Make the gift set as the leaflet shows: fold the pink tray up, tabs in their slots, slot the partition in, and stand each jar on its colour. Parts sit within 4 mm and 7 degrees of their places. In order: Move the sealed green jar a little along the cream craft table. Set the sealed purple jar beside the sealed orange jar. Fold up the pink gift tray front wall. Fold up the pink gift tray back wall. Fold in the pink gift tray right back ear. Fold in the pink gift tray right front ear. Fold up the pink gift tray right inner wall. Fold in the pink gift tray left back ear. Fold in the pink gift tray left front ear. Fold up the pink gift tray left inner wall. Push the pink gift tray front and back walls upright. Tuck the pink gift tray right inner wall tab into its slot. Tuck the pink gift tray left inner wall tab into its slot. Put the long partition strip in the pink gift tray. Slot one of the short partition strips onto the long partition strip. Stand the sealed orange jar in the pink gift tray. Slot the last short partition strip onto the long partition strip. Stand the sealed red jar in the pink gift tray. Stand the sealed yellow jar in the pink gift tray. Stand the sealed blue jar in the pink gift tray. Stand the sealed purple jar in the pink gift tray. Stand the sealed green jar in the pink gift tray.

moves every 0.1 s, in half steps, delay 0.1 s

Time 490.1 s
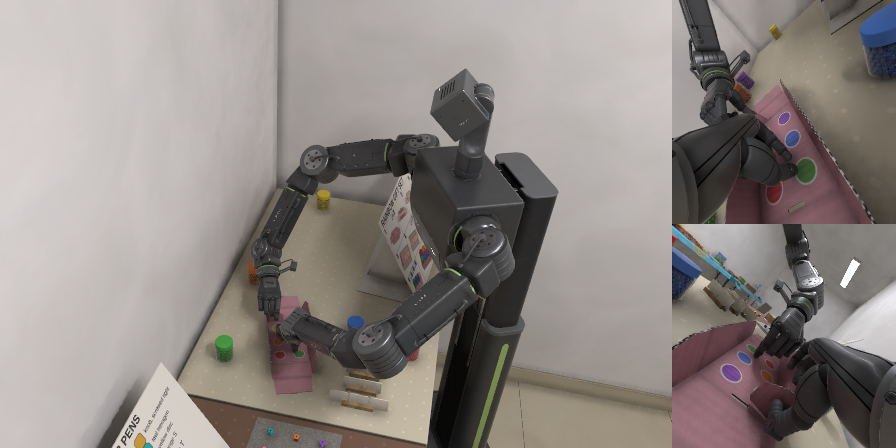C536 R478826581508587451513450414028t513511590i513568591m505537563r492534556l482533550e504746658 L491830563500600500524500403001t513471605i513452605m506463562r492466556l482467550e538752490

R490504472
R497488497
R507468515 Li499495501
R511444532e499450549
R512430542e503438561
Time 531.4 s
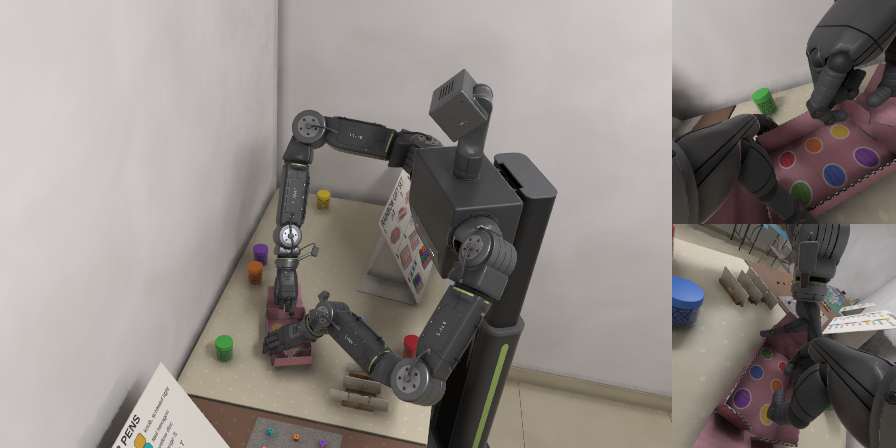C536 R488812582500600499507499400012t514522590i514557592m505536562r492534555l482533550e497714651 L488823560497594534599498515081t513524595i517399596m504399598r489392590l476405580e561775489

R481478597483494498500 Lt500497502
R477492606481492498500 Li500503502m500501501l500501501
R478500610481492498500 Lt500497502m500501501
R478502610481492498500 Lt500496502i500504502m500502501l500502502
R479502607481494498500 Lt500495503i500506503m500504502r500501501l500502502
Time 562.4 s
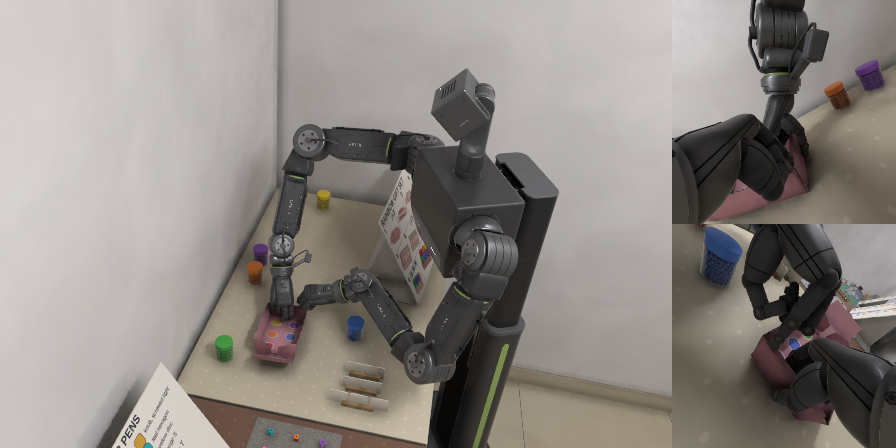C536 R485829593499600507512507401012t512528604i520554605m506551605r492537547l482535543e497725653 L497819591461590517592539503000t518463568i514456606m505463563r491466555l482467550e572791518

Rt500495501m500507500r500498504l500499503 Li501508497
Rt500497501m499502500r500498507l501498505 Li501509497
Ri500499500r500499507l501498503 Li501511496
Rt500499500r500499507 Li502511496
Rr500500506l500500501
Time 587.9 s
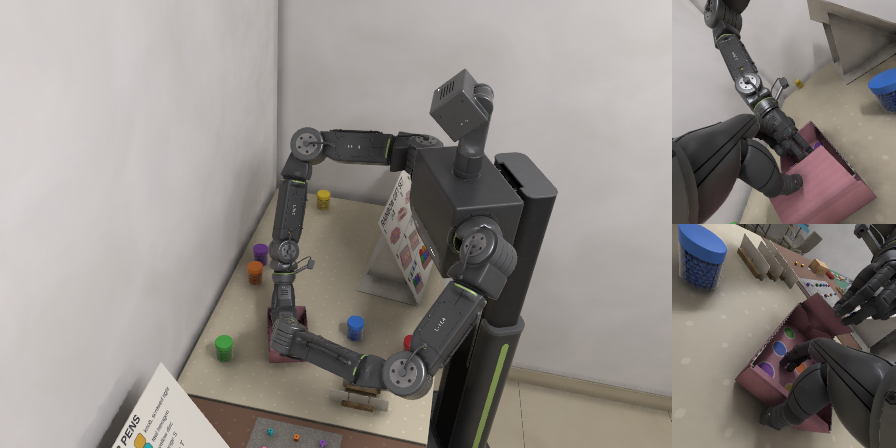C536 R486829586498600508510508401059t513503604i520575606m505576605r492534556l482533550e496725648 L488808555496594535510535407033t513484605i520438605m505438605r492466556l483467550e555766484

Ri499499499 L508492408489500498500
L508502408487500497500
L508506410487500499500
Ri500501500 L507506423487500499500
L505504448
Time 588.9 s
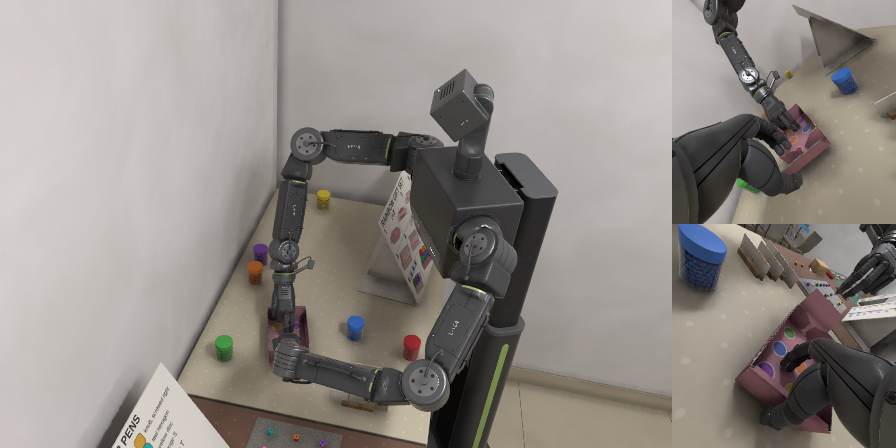C536 R486829586498600508510508401059t513503604i519575605m505576605r492534556l482533550e496725648 L491807531497597524510525404033t513483604i520438605m505438605r492466556l483467550e561761475

L506518456493500497500
R502514502 L506538454494500499500
L504558470496500499500
L502574489
L500574502
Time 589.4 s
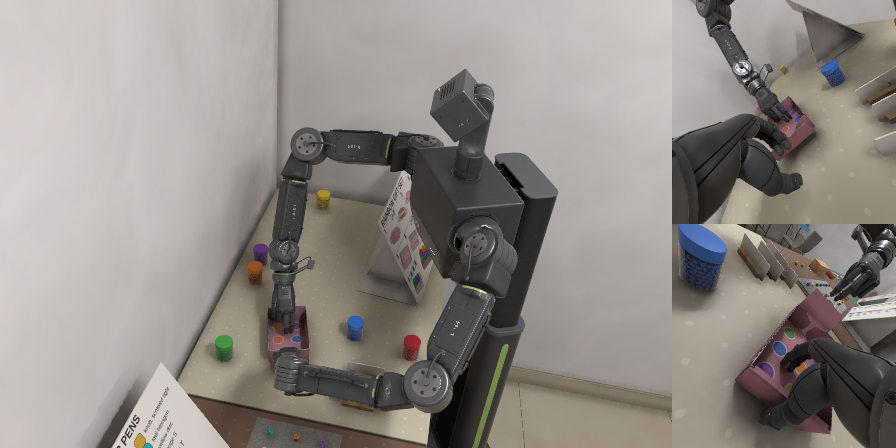C536 R486829586498600508510508401059t513503604i519575605m505576605r492534556l482533550e496725648 L492814524498598521510521403033t513483604i520438605m505438605r492466556l483467550e562761474

L499552515
L498526527
L498506535
Ri501500500 L497498542
L497498542
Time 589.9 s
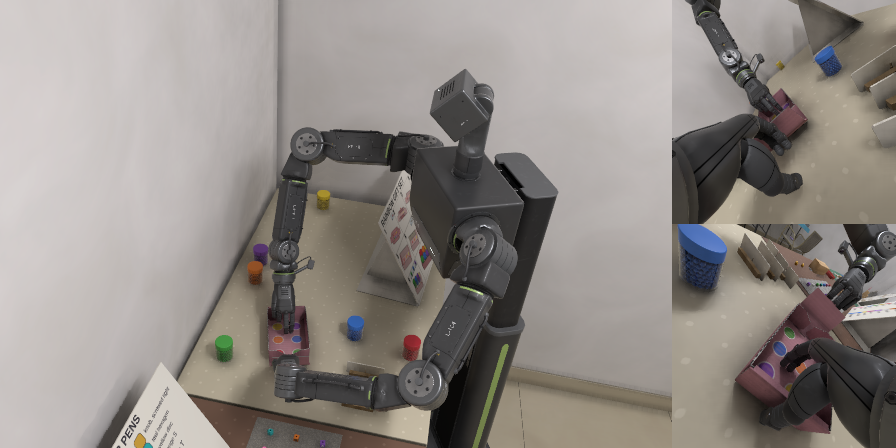C536 R486829586498600508510508401059t513503604i519575605m505576605r492534556l482533550e496725648 L491823528498598521510521403033t513483604i520438605m505438605r492466556l483467550e561765479

Rm500512501 L495494542
L495484540502500502500
L495470542506500501500e488496503
L498464544508500500500e488494503
L496466548508500500500
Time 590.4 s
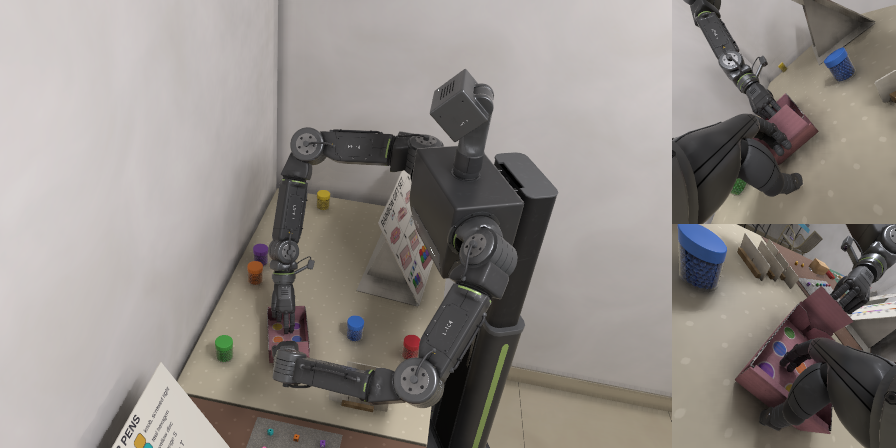C536 R486829586498600508510508401059t513503604i520575605m505576605r492534556l482533550e496725648 L490819537498597522510522403032t513483604i520438605m505438605r492466556l483467550e559766481

L495474552
Rm499512501 L496482554
L496496554
L497508550
L496512536
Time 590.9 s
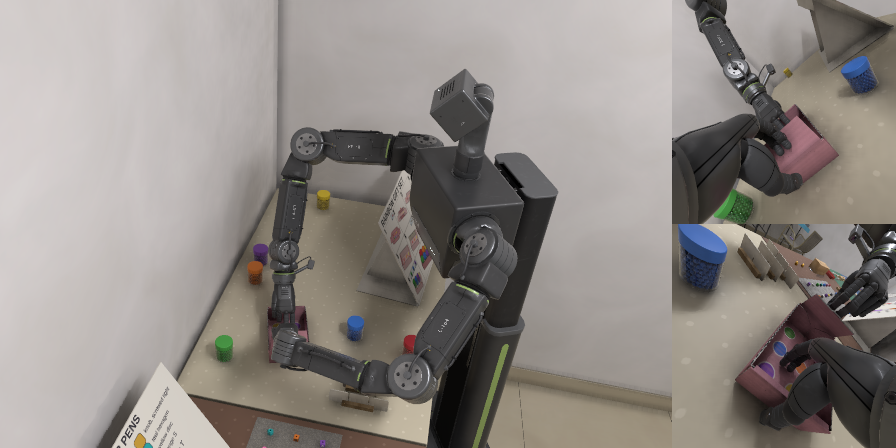C536 R486829586498600508510508401059t513503604i520575605m505576605r492534556l482533550e496725648 L489815548498597525510525404032t513483604i520438605m505438605r492466556l483467550e556766483

Rm500511501 L499508521
L500504508
L501502504i500498500
Rm500511502
hold
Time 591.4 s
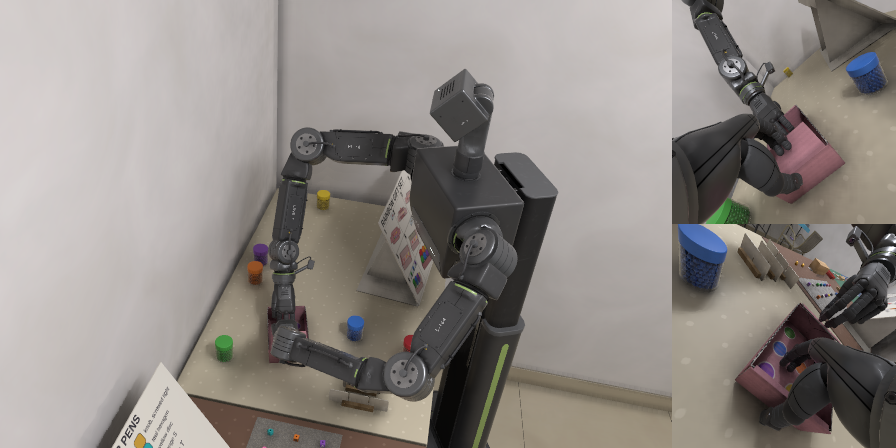C536 R486829586498600508510508401059t513503604i520575605m505576605r492534556l482533550e496725648 L489816552497597525510525404032t513483604i520439605m505438605r492466556l483467550e554768486

Ri499501501
Li500498501
L499508504
L497524515498500500500
Ri500500499 L498538517t500499500i500501500m500501500
Rm500510501 L499544513
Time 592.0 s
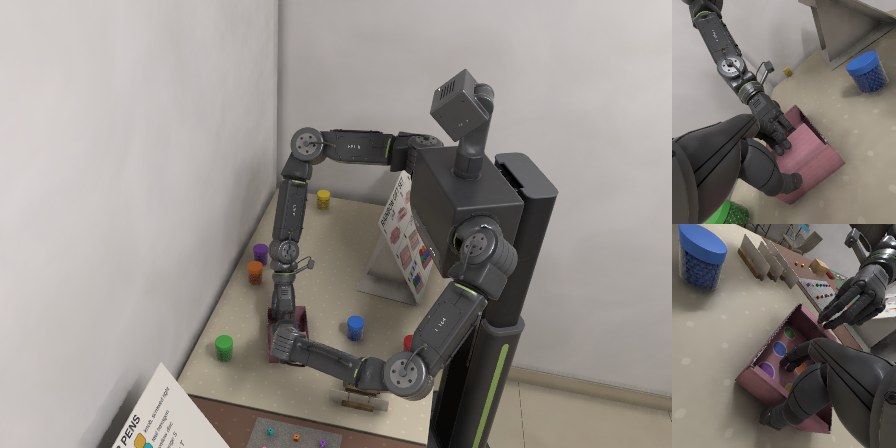C536 R486829586498600508510508401059t513503604i520575606m505576605r492534556l482533550e496725648 L489818554497597525510525404033t513483604i520437606m505438605r492466556l483467550e554769488

L500542500500500500500t500495500i500506499m500504500
L501536487502500500500t500498500i500502500m500501500r500500499
L502526483t500493498i500504499m500502499r500500498l500500499
Lt500495499l500500498
Rm500510502 Lt500494499i500504500m500503500r500500498
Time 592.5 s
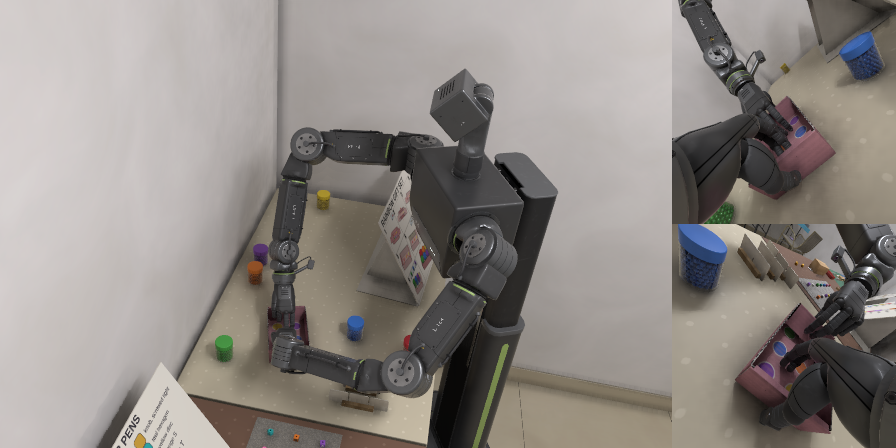C536 R486829586498600508510508401059t513503604i520575605m505576605r492534556l482533550e496725648 L488826553498597526510526404025t513479604i520441605m505441605r492466555l483467550e554771490

Li500504500m500503500r500500498l500500498
Lt500496499i500504499m500504499r500500498
Lt500495499i499505499m500505499r500500498
Lt501494499i499506499l500499499
L500498498t501493498m500504499r500499498l500499499
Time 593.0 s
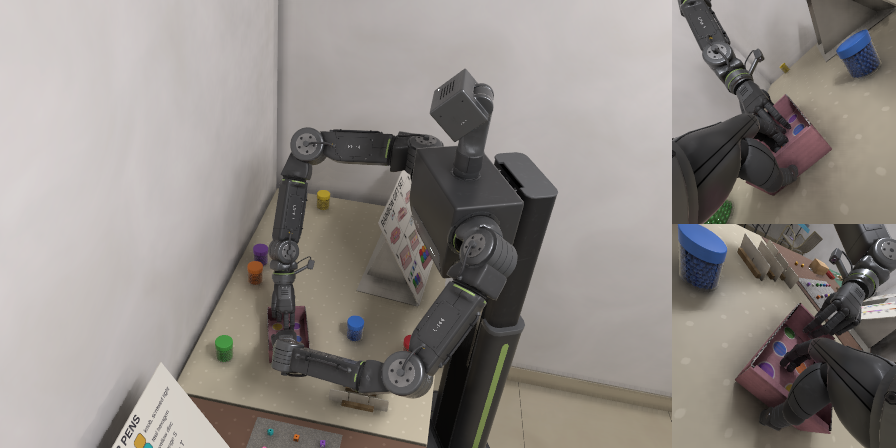C536 R486829586498600508510508401059t513503604i520575605m505576605r492534556l482533550e496725648 L489826553498597526510526404016t513473603i520444605m505444604r492466552l482467547e554771490

Rm500510502 L500498498t501491498i500506499m500505499l500499498
L500498498t501490497i500506498m500505499r500499498
Rm500510502 Lt501489497m500505499
Lt501488496i499507498m500506498r500499498l500499499
Lt501487495l500499499
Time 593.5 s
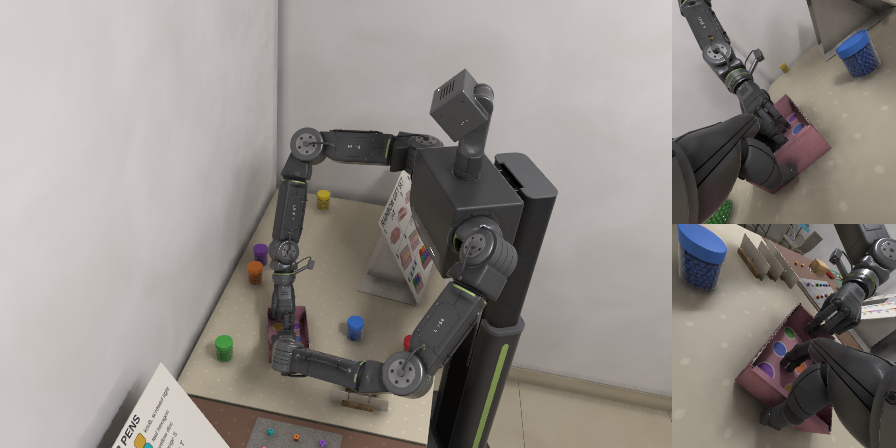C536 R486829586498600508510508401059t513503604i520575605m505576605r492534556l482533550e496725648 L489826552498597526510526404009t513470603i520448605m505448604r492465550l482466545e554771490

Lt501486495i499508498m499507498
Lt501484493i499509497m499508497r499499499l500500499
Lt501484494l500500499
Lr500499499
Lr500500499
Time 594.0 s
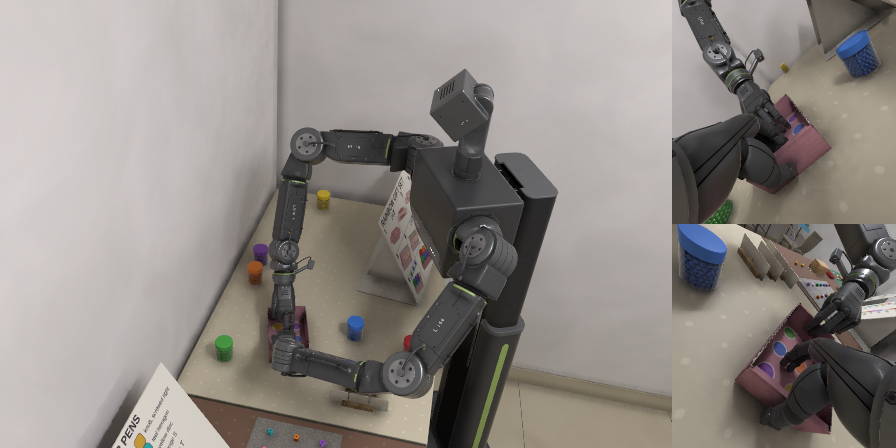C536 R486829586498600508510508401059t513503604i520575605m505576605r492534556l482533550e496725648 L489826552497597526510526404008t513469603i520449605m505449604r491464548l482465544e554771490

hold
hold
hold
Rm500510502 Lt501483493i498508498
hold
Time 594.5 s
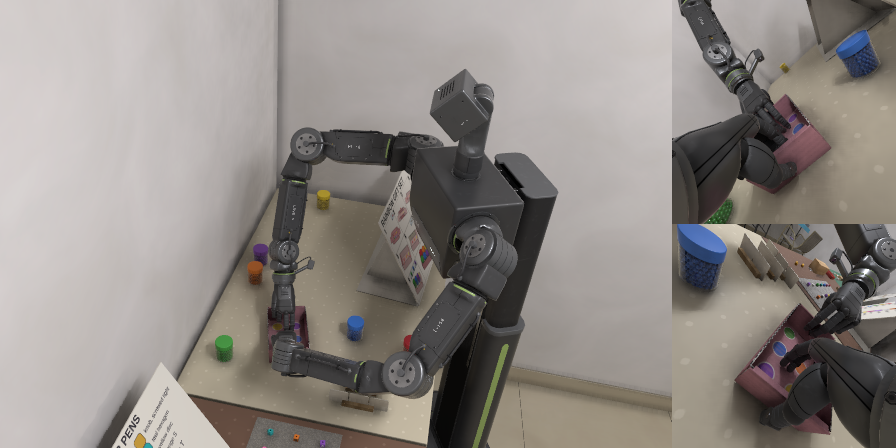C536 R486829586498600508510508401059t513503604i520575605m505575605r492534556l482533550e496725648 L489826552497597526510526404006t513469603i520450604m505450604r491464547l482465543e554771490

hold
hold
hold
hold
hold
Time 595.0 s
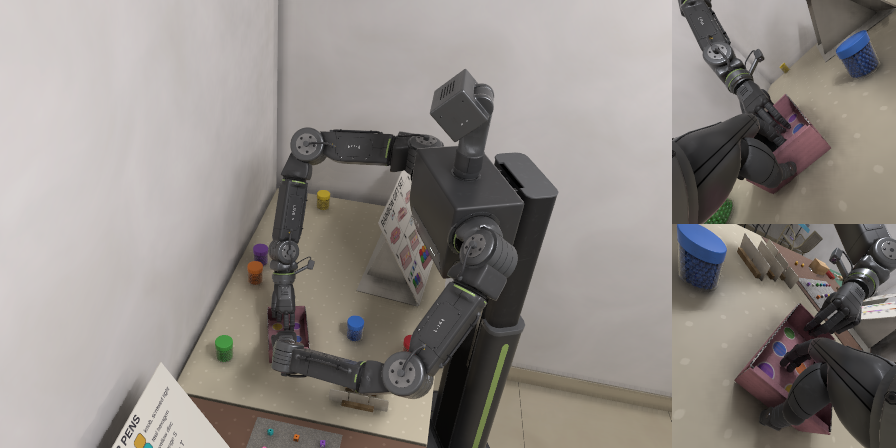C536 R486829586498600508510508401059t513503604i520575605m505575605r492534556l482533550e496725648 L489826552498597526510526404005t513468603i519451605m505451604r491464547l482465543e554771490

Lt501482493m500506498
hold
hold
hold
Li499507498m500506498
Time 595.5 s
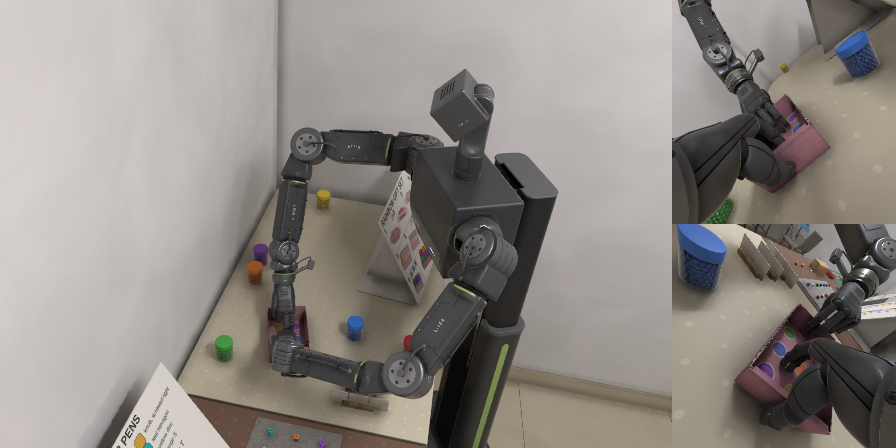C536 R486829586498600508510508401059t513503604i520575605m505575605r492534556l482533550e496725648 L489826552498597526510526404002t513467603i519453604m505452604r491464547l482465543e554771490

Lt502481491i499508497m500507497
Lt504469481i498514493m499513493
Lt506464475i497518491m499516491
Rm500511501 L500498502t506463474i497518491m499517490
L500496502
